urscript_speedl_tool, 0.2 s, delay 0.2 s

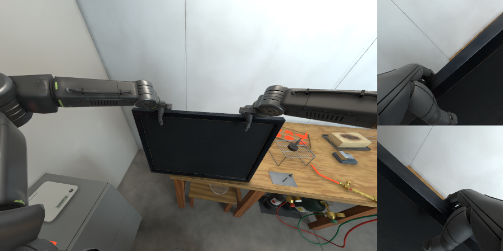R 248 361 427, 0 100 4, 11 -4 99, 60, tips 12 3 104, 17 76 105, 4 76 105, -10 76 102, -23 78 91. L -119 363 466, 0 100 4, -11 4 -99, 59, tips 13 -4 105, 17 -75 106, 3 -75 105, -11 -76 102, -23 -76 91. Base. Head 9 41. Camera 1604, 0 66 75, 100 0 0

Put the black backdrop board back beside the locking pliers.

speedl(in_tool([0.000, 0.000, 0.000, 0.00, 0.00, 0.00]), a=5) # right
rq_move(87) # right
set_thumb([0.000, 0.026, 0.000]) # right
set_index([0.000, -0.020, -0.003]) # right
set_middle([0.000, -0.023, 0.000]) # right
set_ring([0.000, -0.019, 0.000]) # right
set_little([0.001, -0.027, 0.005]) # right
speedl(in_tool([0.000, 0.000, 0.000, 0.00, 0.00, 0.00]), a=5) # left
rq_move(86) # left
set_thumb([-0.001, -0.023, 0.000]) # left
set_index([0.000, 0.016, 0.000]) # left
set_middle([0.004, 0.023, 0.000]) # left
set_ring([0.000, 0.024, 0.000]) # left
set_little([0.001, 0.033, -0.001]) # left
set_base([0.000, 0.000, 0.00])
set_head([0.00, 0.00])
